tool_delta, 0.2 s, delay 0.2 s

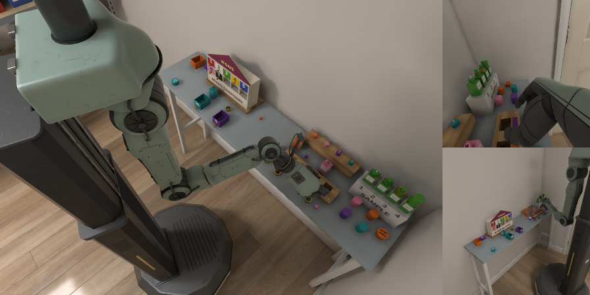R 350 914 443, 63 73 25, 37 0 -93, 32, tips 19 21 148, 20 91 150, 8 53 90, -14 49 80. Base. Camera 1008, -2 83 55, 100 2 0

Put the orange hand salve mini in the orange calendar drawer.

R505519508500498500499t500499500i500500500m500500500r501500500 B500500500
